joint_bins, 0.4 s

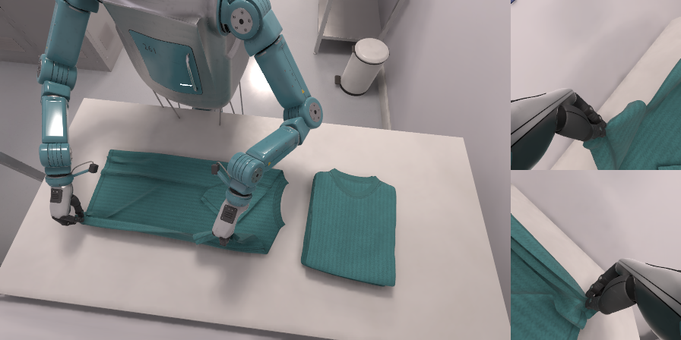R joints 49 22 -55 71 20 -43 35, 639 -134 56, 22 5 -97, 95 23 23, 0, tips 14 38 125, 22 50 126, 5 49 127. L joints 21 44 -12 109 31 -66 23, 532 343 149, 17 0 -99, -98 1 -17, 0, tips 14 -40 125, 22 -50 126, 4 -50 125. Torso joints 353. Base. Camera 610 454 860, -38 -12 -92, -34 94 1

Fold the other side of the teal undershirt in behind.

127 133 130 141 126 122 131 0 128 128 128 128 128 128 128 128 128 124 131 134 144 124 119 138 0 128 128 128 128 128 128 128 128 128 128 128 128 128
